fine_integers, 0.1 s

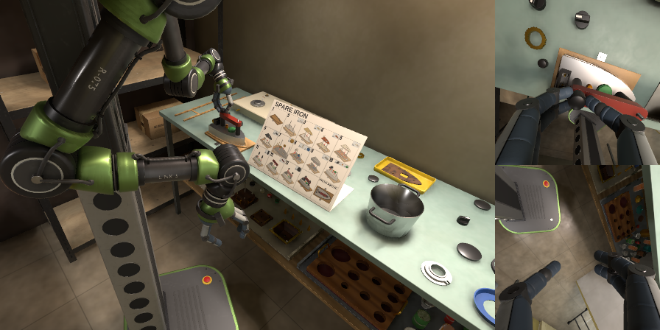R 161 -216 152, 31 1 -95, 95 4 31, 49, tips 0 -34 146, 12 32 147, -12 32 147. L 344 552 145, 1 0 -100, 60 -80 1, 17, tips 0 19 144, 12 -15 146, -12 -16 146. Base. Camera 13 -731 775, 28 76 -59, 95 -31 4
16135,-21610,15202,20132,20949,3274,4927,0,-3392,14581,1151,3245,14669,-1152,3246,14669,34360,55221,14487,29758,9971,151,1685,0,1859,14426,1152,-1512,14597,-1151,-1558,14621,0,0,0

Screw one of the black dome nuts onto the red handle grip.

16124,-21626,15202,20124,20945,3262,4953,0,-3419,14585,1152,3282,14674,-1152,3282,14674,34372,55240,14493,28008,14285,29,1942,0,2015,14419,1151,-1659,14610,-1151,-1602,14614,-3,14,-2
